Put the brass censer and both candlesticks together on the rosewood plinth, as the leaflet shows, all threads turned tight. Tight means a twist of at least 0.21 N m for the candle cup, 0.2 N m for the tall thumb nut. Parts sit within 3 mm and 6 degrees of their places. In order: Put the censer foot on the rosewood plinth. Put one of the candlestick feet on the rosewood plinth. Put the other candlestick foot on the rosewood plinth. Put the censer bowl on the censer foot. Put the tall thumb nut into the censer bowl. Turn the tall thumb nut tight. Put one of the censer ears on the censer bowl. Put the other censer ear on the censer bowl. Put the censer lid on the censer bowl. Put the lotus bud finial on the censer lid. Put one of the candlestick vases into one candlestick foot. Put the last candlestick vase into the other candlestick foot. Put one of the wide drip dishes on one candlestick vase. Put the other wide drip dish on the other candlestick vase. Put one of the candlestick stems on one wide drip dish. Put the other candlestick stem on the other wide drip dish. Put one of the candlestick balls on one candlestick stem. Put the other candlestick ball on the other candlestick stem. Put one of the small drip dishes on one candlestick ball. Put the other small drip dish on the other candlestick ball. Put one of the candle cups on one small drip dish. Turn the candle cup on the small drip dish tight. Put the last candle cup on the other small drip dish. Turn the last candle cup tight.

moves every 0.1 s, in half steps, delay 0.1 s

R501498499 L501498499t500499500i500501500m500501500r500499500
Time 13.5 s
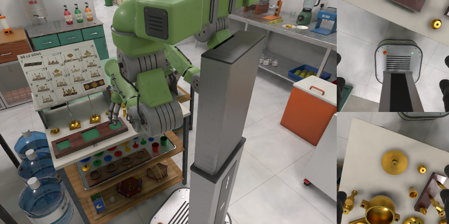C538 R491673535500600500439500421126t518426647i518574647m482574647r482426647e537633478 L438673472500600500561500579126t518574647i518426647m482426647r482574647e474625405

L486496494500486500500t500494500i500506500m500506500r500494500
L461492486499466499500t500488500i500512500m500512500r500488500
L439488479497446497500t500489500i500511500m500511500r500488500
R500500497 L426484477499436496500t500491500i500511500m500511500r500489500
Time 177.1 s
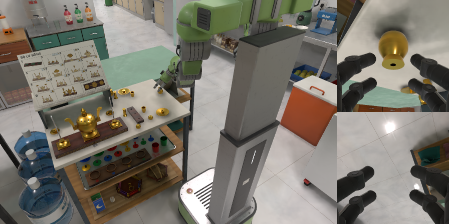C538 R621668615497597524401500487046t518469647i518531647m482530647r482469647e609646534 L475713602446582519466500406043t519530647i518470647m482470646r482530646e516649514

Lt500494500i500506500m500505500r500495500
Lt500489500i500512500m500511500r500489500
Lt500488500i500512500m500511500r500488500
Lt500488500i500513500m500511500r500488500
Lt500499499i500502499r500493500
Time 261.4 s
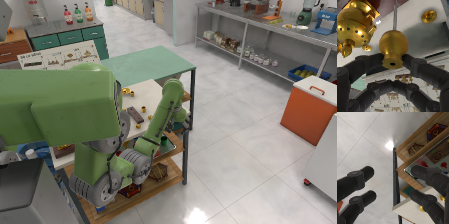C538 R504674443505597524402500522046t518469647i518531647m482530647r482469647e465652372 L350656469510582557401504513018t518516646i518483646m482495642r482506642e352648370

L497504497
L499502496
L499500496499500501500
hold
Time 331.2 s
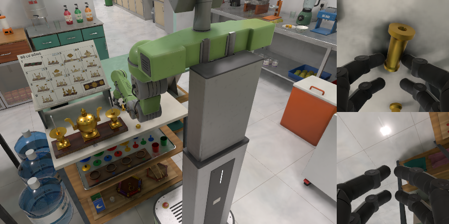C538 R579692586497597524401500489004t519490646i518510646m482510647r482490647e567671507 L413721562488596523411500454019t519517646i518483646m482483646r482517646e455670479

Li500505499m500505499r500495499
Lr500497500
hold
hold
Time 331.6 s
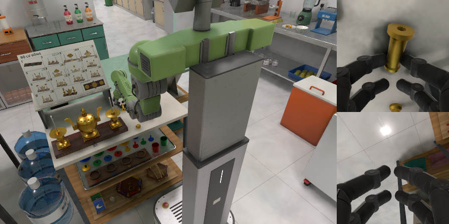C538 R579692586497597524401500489004t519490646i518510646m482510647r482490647e567671507 L413721562488596523411500454014t519516646i518486645m482488645r482513645e455670479

hold
L499490496
L500484494
L500482492
L502484490m500501500
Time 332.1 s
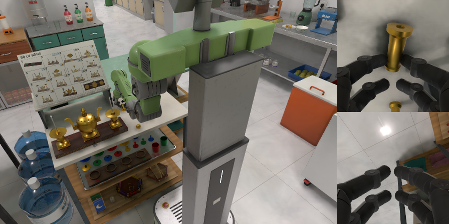C538 R579692586497597524401500489004t519490646i518510646m482510647r482490647e567671507 L413720562488596524411500454014t519516646i518486645m482488645r482512645e455670478

L503482489
L503484489
L502486487499500499500t500498499r500499500
L501486486
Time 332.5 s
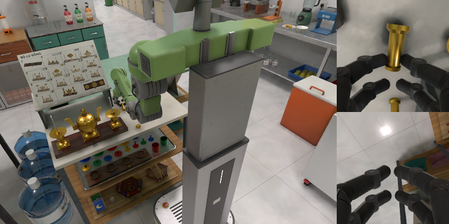C538 R579692586497597524401500489004t519490646i518510646m482510647r482490647e567671507 L414717560488596524411500454014t519516646i518486645m482489645r482512645e456670477

L502488485
L505488485t500498500i500503500
L505488485
L504490483
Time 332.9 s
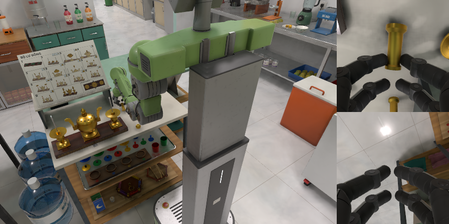C538 R579692586497597524401500489004t519490646i518510646m482510647r482490647e567671507 L415714557489597523411500454014t519516646i518486646m482489645r482512645e457671475

L504492483t500497499i500504499m500501500r500499500
L504492483
L504496483504500502500
L505496482510500505500
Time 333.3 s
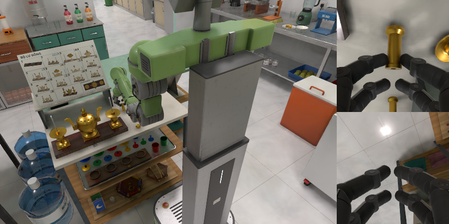C538 R579692586497597524401500489004t519490646i518510646m482510647r482490647e567671507 L416713554488597523411500454013t519515646i518486646m482490645r482511645e457671473

L505496479519500510500
L507496478528500513500
L507496478532500515500
L507498478532500515500
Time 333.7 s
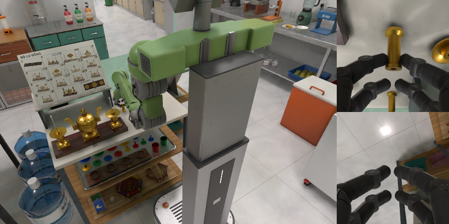C538 R579692587497597524401500489004t519490646i518510646m482510647r482490647e567671507 L416712551482592535411500454013t519515646i518486646m482490645r482511645e462677464

L507500478525500513500
L505502482516500509500
L503502489508500503500
hold
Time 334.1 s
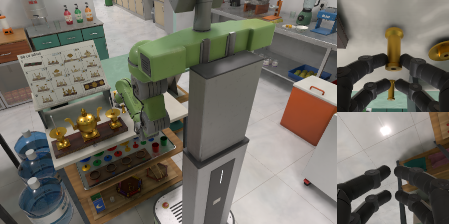C538 R579692586497597524401500489004t519490646i518510646m482510647r482490647e567671507 L418711547474583550411500454013t519515646i518486646m482490645r482511645e469683451

hold
hold
L500500494505500503500
L502498490512500505500
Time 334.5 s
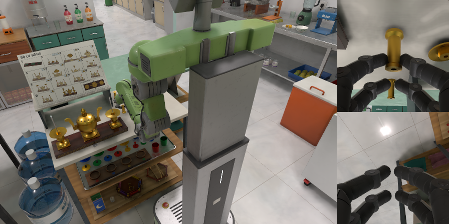C538 R579692586497597524401500489004t519490646i518510646m482510647r482490647e567671507 L418711547474582551411500454013t519515646i518486646m482490645r482511645e469683450

L503500489517500507500
L503500489514500506500
L502500493510500505500
L500500497504500502500
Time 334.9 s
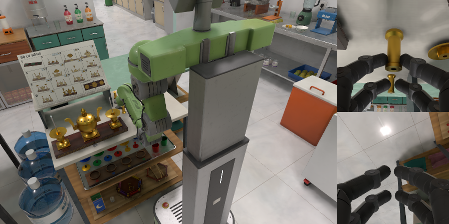C538 R579692586497597524401500489004t519490646i518510646m482510647r482490647e567671507 L418711546471576558411501454013t519515646i518486646m482490645r482511645e472685444

hold
hold
hold
hold
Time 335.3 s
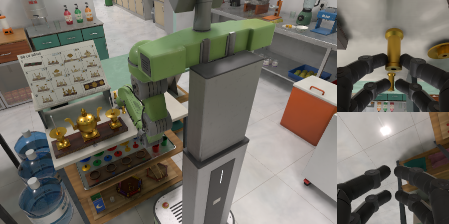C538 R579692586497597524401500489004t519490646i518510646m482510647r482490647e567671507 L419711546470575559411501454013t519515646i518486646m482490645r482511645e473686443

hold
L500500497t500498500
Lt500499500i500501500
Lt500501500i500499500m500499500r500501500
Li500498500m500498500r500502500
Lt500502500i500498500m500497500r500503500
